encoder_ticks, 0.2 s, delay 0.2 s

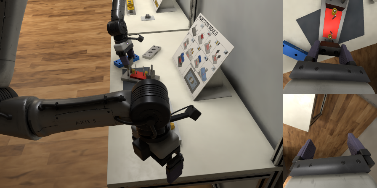R joints -20 35 11 115 38 -92 141, 308 -429 275, 8 4 -100, 71 -70 3, 94. L joints 10 61 -99 108 -20 -45 -91, 115 311 114, 27 -9 -96, -32 -95 0, 56. Torso joints 753. Base. Camera 327 -777 738, -11 78 -61, 99 11 -4
1825,2441,2168,3357,2481,1004,3648,94,2165,2737,924,3280,1824,1540,1015,56,753,0,0,2048

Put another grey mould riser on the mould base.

1826,2441,2168,3357,2481,1004,3648,94,2153,2695,932,3200,1808,1574,1037,46,753,0,0,2048
